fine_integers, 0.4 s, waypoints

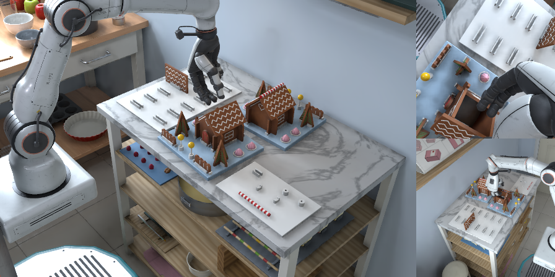R 607 -176 167, -2 -66 -75, 8 74 -66, 45, tips 21 34 177, 34 100 178, 9 100 178, -14 58 93, -30 56 84. Base. Camera -324 -1167 1031, 54 59 -61, 74 -67 1
60697,-17560,16692,1268,29222,-11102,4476,2134,3365,17666,3354,9967,17783,885,9977,17755,-1409,5751,9345,-3021,5584,8440,0,0,0

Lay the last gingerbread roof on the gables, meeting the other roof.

61325,-14302,16165,849,29077,-9890,9797,2127,434,17670,3355,12873,17777,888,12871,17762,-1413,5756,9366,-3050,5585,8392,-5,-3,0
